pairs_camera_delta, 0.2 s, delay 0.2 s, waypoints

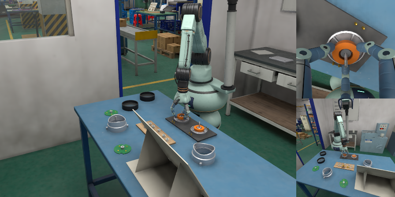R 197 97 1555, 1 92 40, -47 -35 81, 49, tips 0 -32 146, 28 16 146, -29 17 146. Base. Camera 749, 0 -92 -39

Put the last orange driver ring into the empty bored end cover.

position x=+0 y=+4 z=+2 rotation rx=-0.7 ry=+0.0 rz=+0.0 grip=-15 thumb thumb_x=+0 thumb_y=+13 thumb_z=-4 index index_x=-16 index_y=-10 index_z=-6 middle middle_x=+17 middle_y=-9 middle_z=-6 | base forward=+0 left=+1 turn_left=+0.0
